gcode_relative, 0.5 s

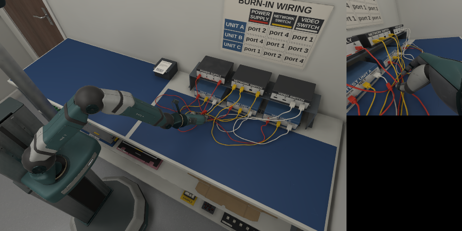R 483 589 930, -7 78 -62, 100 9 1, 15, tips 15 26 124, 16 68 126, 6 43 74. Base. Camera 767 -45 1819, -37 50 -78, 87 49 -10

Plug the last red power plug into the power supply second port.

G91 G1 X-36.7 Y10.2 Z-6.0 A1.8 B0.0 C2.1 S14.6
